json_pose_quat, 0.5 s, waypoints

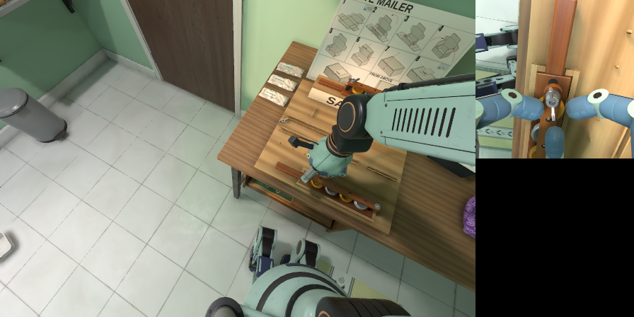R 285 77 99, -1 0 -100, 84 -54 0, 24, tips 0 -20 133, 18 10 133, -17 10 133. Base. Camera 37 228 615, 39 12 -91, 29 -96 0
{"arm": {"position": [0.285, 0.077, 0.099], "rotation": [0.001, -0.878, -0.479, 0.003], "gripper": 0.024, "thumb": [0.000, -0.020, 0.133], "index": [0.018, 0.010, 0.133], "middle": [-0.017, 0.010, 0.133]}, "base": [0.000, 0.000, 0.000]}

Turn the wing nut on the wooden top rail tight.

{"arm": {"position": [0.284, 0.078, 0.099], "rotation": [0.001, -0.503, -0.864, 0.003], "thumb": [0.000, -0.020, 0.132]}, "base": [0.000, 0.000, 0.001]}
